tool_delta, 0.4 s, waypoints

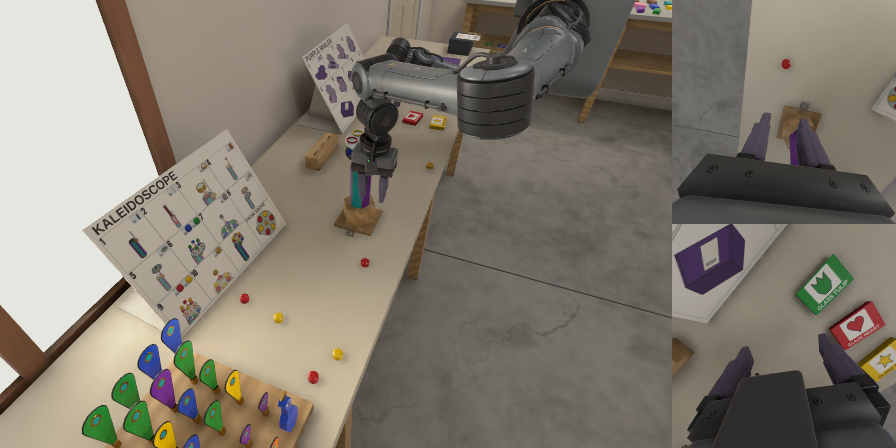R 178 685 1403, -11 98 15, 84 1 55, 94. L 84 606 780, 1 100 0, -94 1 34, 37. Base. Camera 778, 0 67 74, 100 1 0

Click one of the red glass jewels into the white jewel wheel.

R500500500 L575491637499501536500 B500500500
